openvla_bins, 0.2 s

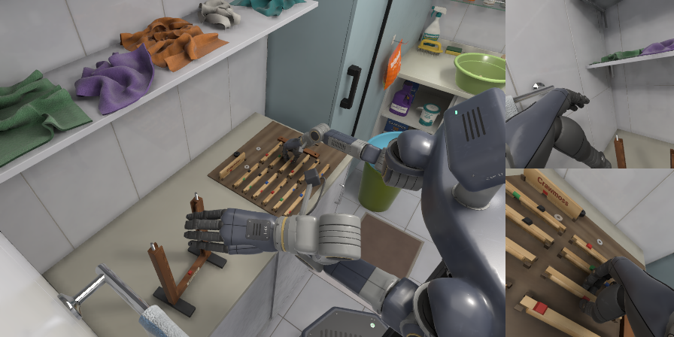R 174 -39 1527, 0 71 70, -79 -43 43, 11, tips 15 32 124, 24 57 126, 6 58 125, -10 40 65, -22 39 58. L -67 110 644, -55 20 81, 83 23 50, 96, tips 15 12 123, 21 -106 124, 4 -106 125, -13 -107 122, -28 -104 102. Base. Camera 1852, 0 -71 -70

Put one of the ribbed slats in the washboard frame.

128 128 128 128 128 128 0 128 130 127 128 128 128 128 127 127 128 128 128 129 128 128 128 128 128 128 128 128 255 128 128 128 128 128 128 128 128 128 128 128 128 128 128 128 128 128 128
